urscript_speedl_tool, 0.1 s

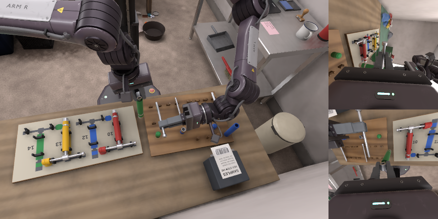R -26 500 320, 23 97 6, -95 24 -22, 17. L 54 533 236, -95 23 -22, -23 -97 -5, 7. Base. Camera 1522, 10 87 48, 99 -11 0

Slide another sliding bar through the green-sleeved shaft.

speedl(in_tool([0.000, 0.000, 0.000, 0.00, 0.00, 0.00]), a=5) # right
rq_move(255) # right
speedl(in_tool([0.042, 0.087, 0.072, -0.68, -0.03, 0.05]), a=5) # left
rq_move(255) # left
set_base([0.000, 0.000, 0.00])
